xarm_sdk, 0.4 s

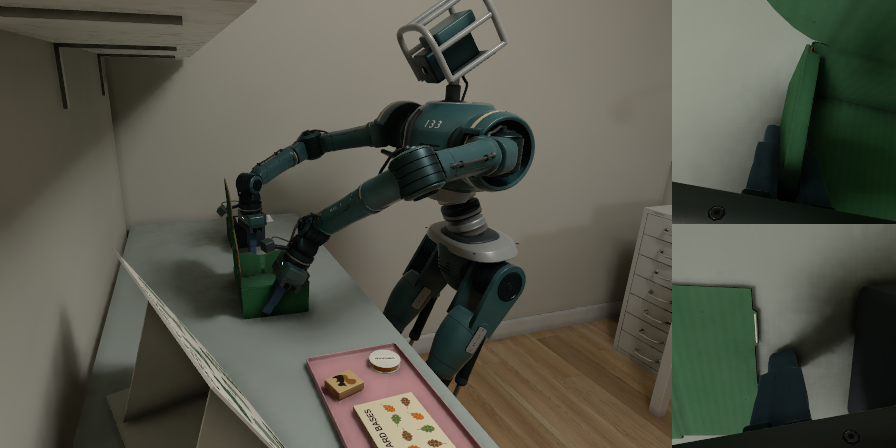R 514 -280 12, 0 2 -100, 14 -99 -2, 0. L 561 120 25, 53 -4 -85, -8 -100 -1, 9. Base. Camera 769 1066 532, -35 -89 -30, -93 36 2
right.set_servo_cartesian([514.2, -279.6, 12.2, -179.1, 0.1, 7.9])
right.set_gripper_position(0)
left.set_servo_cartesian([560.7, 119.7, 24.9, -179.5, -32.2, -5.1])
left.set_gripper_position(73)
base.move(0.0, 0.0, 0.0)

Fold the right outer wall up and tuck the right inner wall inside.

right.set_servo_cartesian([517.2, -265.5, 12.1, -179.1, -0.4, 8.0])
left.set_servo_cartesian([561.9, 122.9, 6.7, -179.5, -32.8, -4.8])
left.set_gripper_position(58)
